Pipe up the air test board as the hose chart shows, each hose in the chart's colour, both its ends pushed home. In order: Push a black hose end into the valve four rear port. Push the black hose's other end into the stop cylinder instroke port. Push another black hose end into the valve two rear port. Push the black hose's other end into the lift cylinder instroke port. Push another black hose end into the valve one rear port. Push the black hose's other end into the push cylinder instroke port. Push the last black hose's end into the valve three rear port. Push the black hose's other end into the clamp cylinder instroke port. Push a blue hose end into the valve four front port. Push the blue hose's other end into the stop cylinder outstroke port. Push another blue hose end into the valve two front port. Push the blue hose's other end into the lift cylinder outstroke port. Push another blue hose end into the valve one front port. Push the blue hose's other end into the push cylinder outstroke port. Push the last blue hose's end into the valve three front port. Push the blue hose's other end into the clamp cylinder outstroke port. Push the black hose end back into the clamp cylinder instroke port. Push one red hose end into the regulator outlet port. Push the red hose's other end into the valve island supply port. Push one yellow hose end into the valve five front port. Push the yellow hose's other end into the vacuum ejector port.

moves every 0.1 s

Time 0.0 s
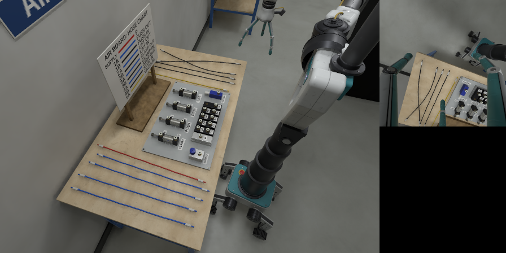C556 R596684515500600500456500410175t500404700i583548700m417548700e683611502

R500499498
R500499498 B497496503
B490486512
B481473523
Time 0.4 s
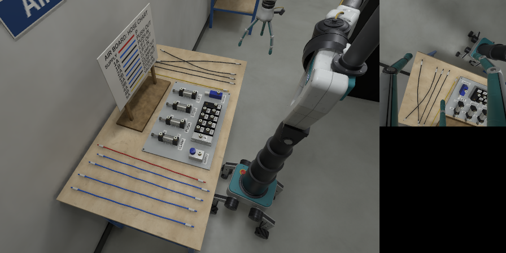C556 R596683515501600500458501409175t500404700i583548700m417548700e684611504

B473462531
B470457535
B470458535
B474465530
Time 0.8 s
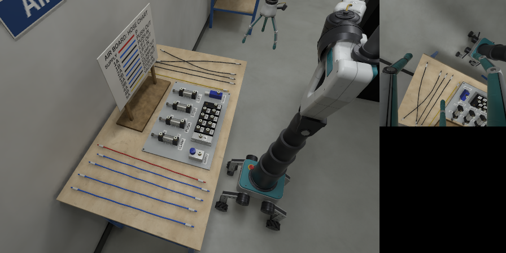C556 R602684527500600499468499405175t500404700i583548700m417548700e690611521

B482476521
B492490510
hold
hold
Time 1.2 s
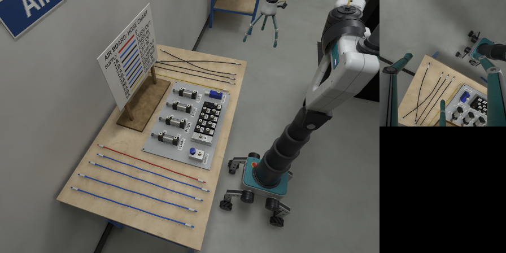C556 R603684528500600500470500405175t500404700i583548700m417548700e690611529

hold
hold
hold
hold
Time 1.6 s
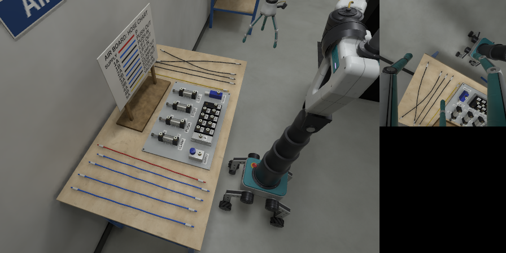C556 R602684527500600500470500405175t500404700i583548700m417548700e691611528

hold
hold
hold
hold
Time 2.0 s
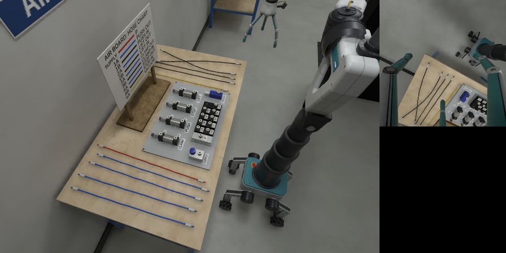C556 R602684528500600500470500405175t500404700i583548700m417548700e691611528

hold
R499499496499499501500
R496499493498497502500
R493500488495495503500
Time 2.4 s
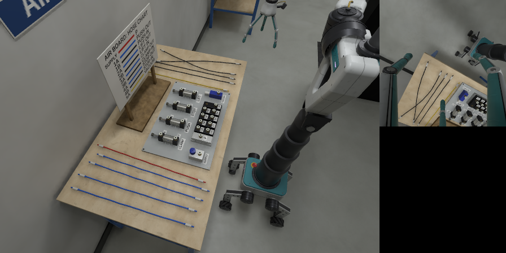C556 R601684527499600498472498404175t500404700i583548700m417548700e691611528

R489500482493492504500
R485499476491490506500
R481498470489487508500
R477496465487486510500
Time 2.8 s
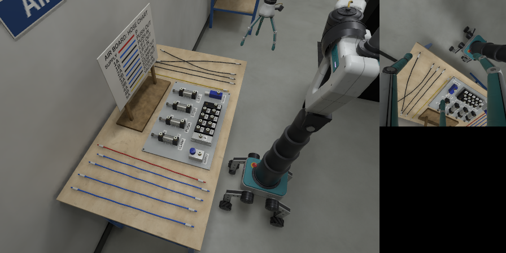C556 R596684518493599487485486402175t500404700i583548700m417548700e690612529

R474494460485484512500e497499502
R470491457483483515500e495498502
R466487454482483518500e496498502
R463483454481484521500e497500502
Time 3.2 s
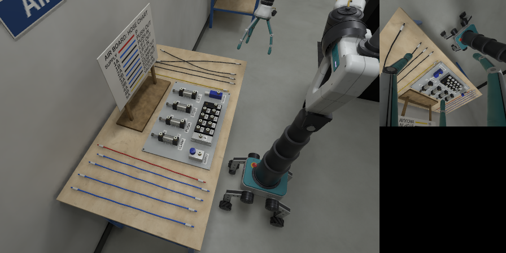C556 R584681502481592465508466406175t500404700i583548700m417548700e687611530

R460478455481485523500e495499502
R456473458481488526500e495500502
R453470463481490528500e495502503
R450466471482494530500e493502502
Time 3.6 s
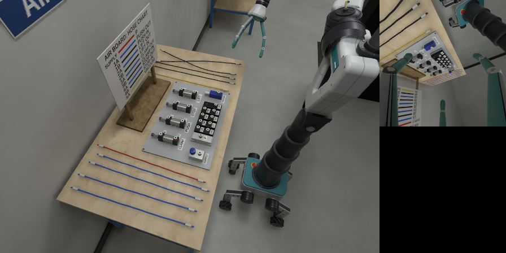C556 R570672488466576445531454417175t500404700i583548700m417548700e684612532

R448466481484499530500e495502503
R445468493486504530500e494503503
R444472506489509529500e492502502
R445478519491514526500e493501502
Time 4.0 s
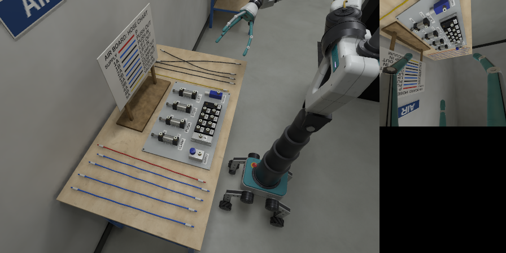C556 R547658484440546435547455424175t500404700i583548700m417548700e680613533

R450484529493518521500
R458488536493521515500
R467489539491523510500e503500498
R476489539488523505500e507497498
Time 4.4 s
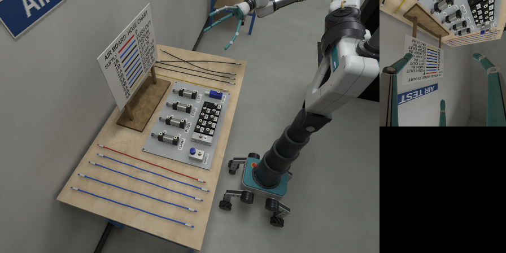C556 R531653498420529448537454419175t500404700i583548700m417548700e678614534

R484491538486523501500e509493496
R490497538485523497500e511494496
R496505536485522494500e510494495
R500515535484521491500e509495496
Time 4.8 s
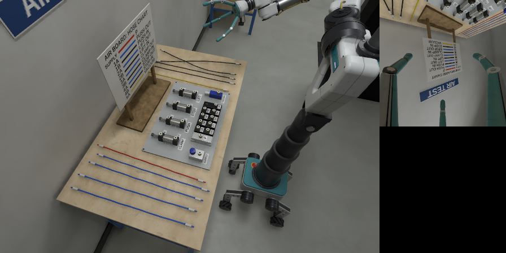C556 R527653512409524465514439422175t500404700i583548700m417548700e680612533

R501527535483521486500e505497498
R496542537482523480500e495504503
R487555538481526474500e481511508
R478560537481527471500e467518512
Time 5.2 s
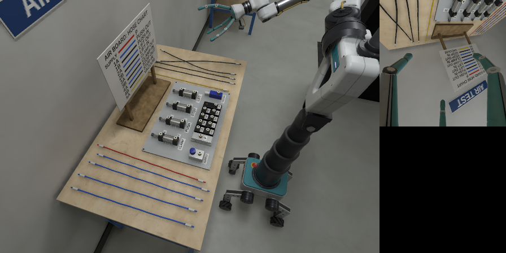C556 R524668527410540483478425438175t500404700i583548700m417548700e679613534

R475559530481525469500
R476554523482524469500
R480547516483524470500
R485541508485524470500
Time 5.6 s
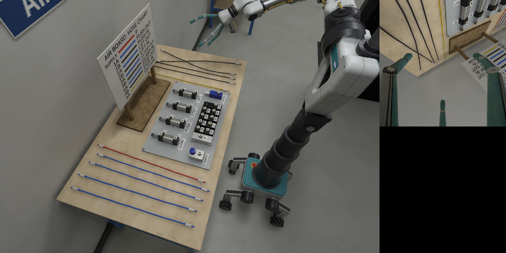C556 R518689537426567495438429466175t500404700i583548700m417548700e663620538

R490535501486523471500
R494529495488521472500e448511503
R498523490489519472500
R501517486491517473500
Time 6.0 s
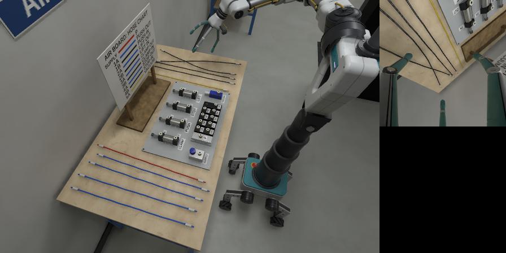C556 R517701536451587498413451494175t500404700i583548700m417548700e646625539

R504512482492516474500
R506507480494515475500
R508501479495513476500
R509497478496511477500
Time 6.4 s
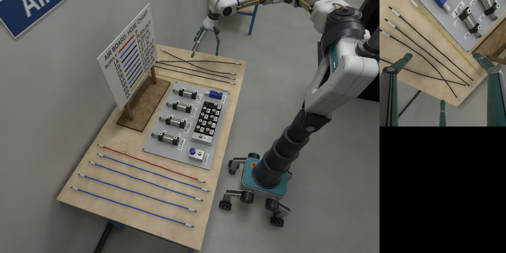C556 R520705529477597496403478513175t500404700i583548700m417548700e630626538

R510493478497510479500
R510491478498509481500e468502492
R510490480499507483500e469504491
R509489482500506484500
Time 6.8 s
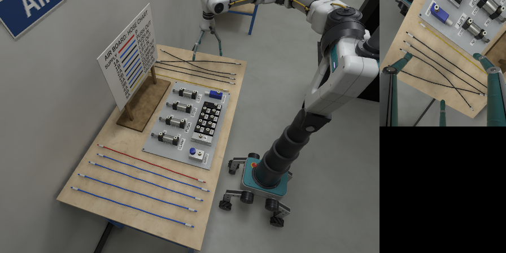C556 R525702522499600495403500523175t500404700i583548700m417548700e619627535

R508489484500505486500
R507489486500504488500
R507489488500503490500
R506491490500502492500
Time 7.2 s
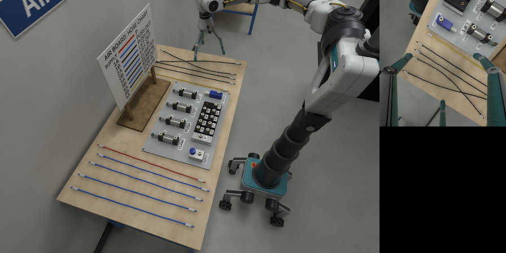C556 R528699518512599494405513528175t500404700i583548700m417548700e611626533

R504492493501501494500
R503495495
hold
hold
hold
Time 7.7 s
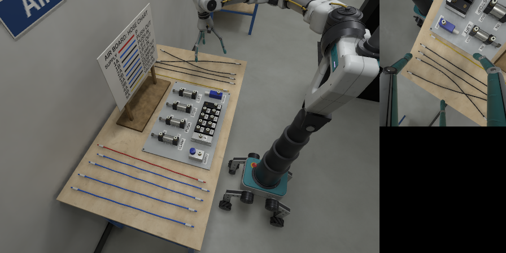C556 R529698517516599495406517528175t500404700i583548700m417548700e609626532

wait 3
R502497498
hold
hold
R501498498
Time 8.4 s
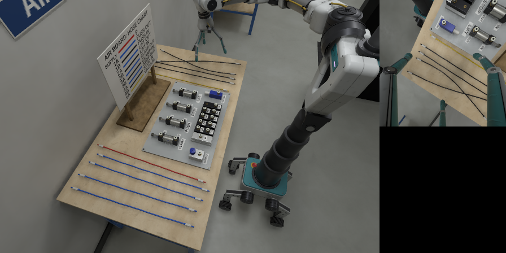C556 R530698517516599495406517528175t500404700i583548700m417548700e609626532

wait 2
R500508498499501498500t500505500i496498500m504498500
R500520499499501496500t500511500i491495500m509495500
R499534499498501493500t500512500i490494500m510494500
R499542499498501492500t500511500i490494500m509494500
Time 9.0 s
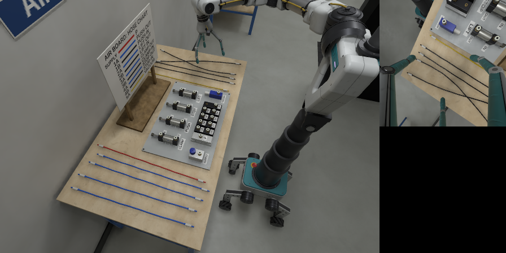C556 R530703517520598494407521529158t500415700i574543700m426543700e606628531

R499542499498501492500t500511500i490494500m510494500
R500538498498501494500t500511500i491495500m510495500
R500527498499500496500t500511500i490495500m510495500
R501516499499500498500t500511500i490494500m510495500
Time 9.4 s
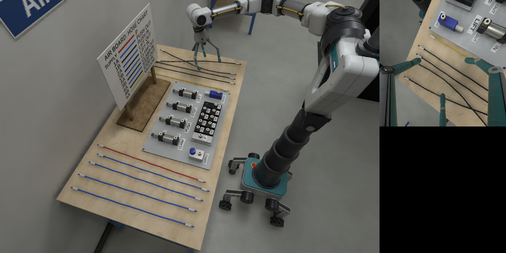C556 R530717517529595490409530529128t500430700i561536700m439536700e601634527

R501507498500500499500t500511500i490494500m510494500
R501501499t500511500i490494500m510494500
Rt500511500i490494500m510494500
Rt500511500i490494500m510494500
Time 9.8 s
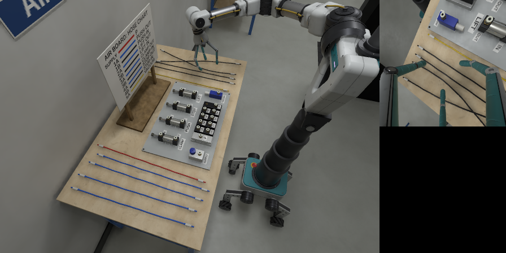C556 R530719517530595490410531529097t500445700i548528700m452528700e600635526

Rt500512500i490494500m510494500
Rt500512500i490494500m510494500
Rt500512500i490494500m510494500
Rt500512500i489494500m510494500
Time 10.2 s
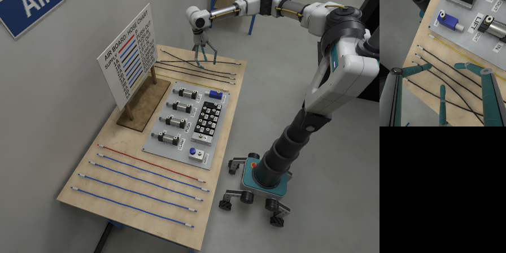C556 R530719517529595490410531529066t500461700i535520700m465520700e600635526

Rt500513500i489494500m511494500
Rt500513500i489494500m511494500
Rt500513500i489494500m511494500
Rt500506500i490494500m510494500
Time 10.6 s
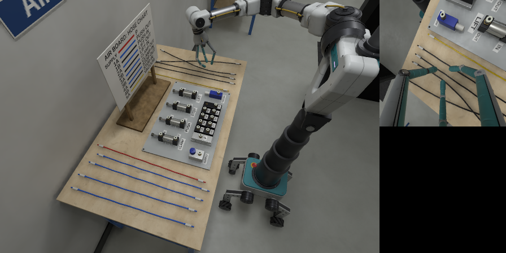C556 R530719517529595490410531529033t500479700i520512700m479512700e600635526

Rt500504500i495497500m505497500
R501499498t500504499i497498499m503498499
R502505498t500502500i499499500m501499500
R505514496m501499500
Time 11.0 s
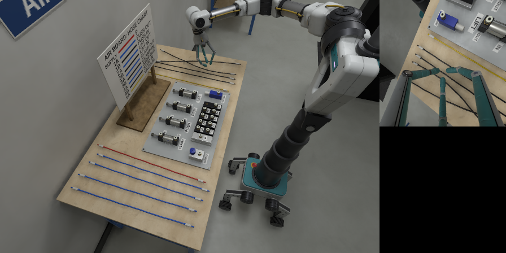C556 R530719517529595490410531529020t500484699i514508699m485509699e600635526

R508527494t500499500
R510538493
R511544493e502517497
R510545493
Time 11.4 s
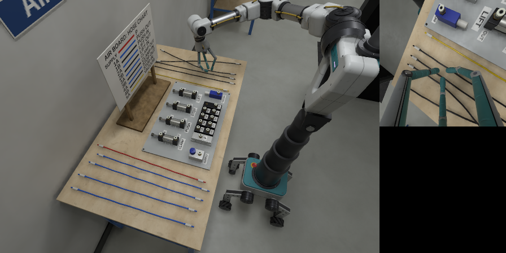C556 R532731515530595490410531529020t500484699i514508700m486508700e601640525

R508539494500499500500
R506531495
R504520496
R502511497
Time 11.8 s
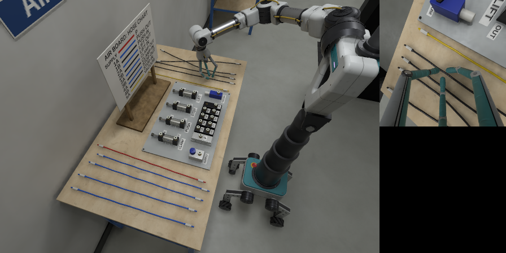C556 R534743514530595490409532528020t500483699i514508700m486508700e601645524

hold
R501501499
R501499499
hold
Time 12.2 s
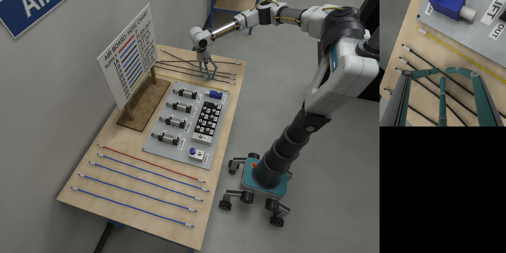C556 R535744513530595490409531528020t500483699i514508700m486508700e601645524

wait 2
R501500499
R501502499
R501503499
R500503499
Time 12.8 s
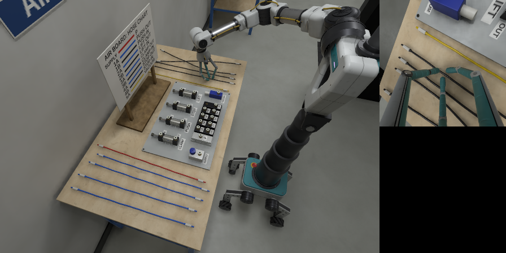C556 R535745513530595490409531528020t500483699i514508700m486508700e601646523

R501503499
R501504498i500501500
R501498499i500502500
Rm500502500
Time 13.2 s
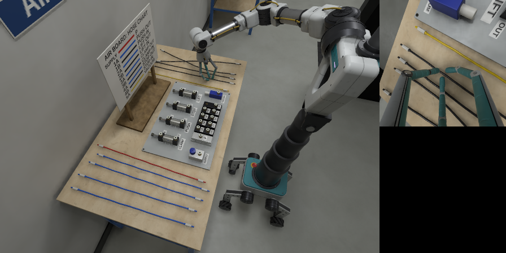C556 R534745514530595491409531528019t500483699i514507699m486507699e600646523

hold
Ri500502500m500502500
Ri500502501m500501501
hold
R501499499
R502500499i501501500
R502501499501500501500t500504500i496497500m504497500
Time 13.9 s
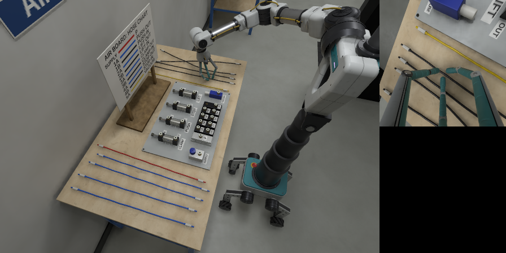C556 R535745514530595490409531528020t500484699i514509700m486508700e601646523

Rt500505500
Rt500505500i496497500m505497500
Rt500505500i495498500m505498500
Rt500505500i496498500m505498500
